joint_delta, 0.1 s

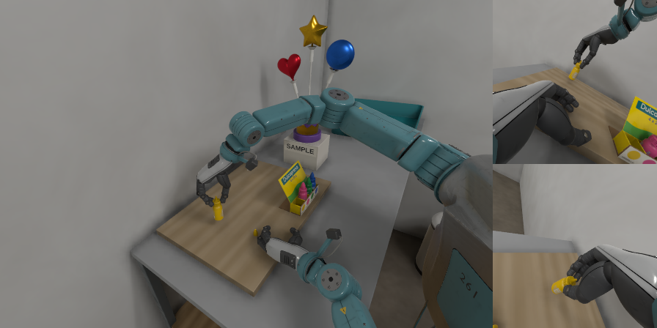R joints 134 51 -116 84 89 -59 34, 657 -331 122, -2 -1 -100, 100 1 -2, 16, tips 15 31 124, 24 61 125, 7 62 125. L joints 78 1 -86 92 7 -35 137, 489 -265 46, -13 -94 -33, -99 14 0, 52, tips 15 -13 124, 21 -80 126, 4 -80 126. Torso joints 174. Base. Camera 575 215 555, -2 -86 -51, -100 6 -7

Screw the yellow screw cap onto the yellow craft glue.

R461554578491671492119485t501512496i499495499m500494498 L499500500498499502500499t500500500i500500500m500500500 T501
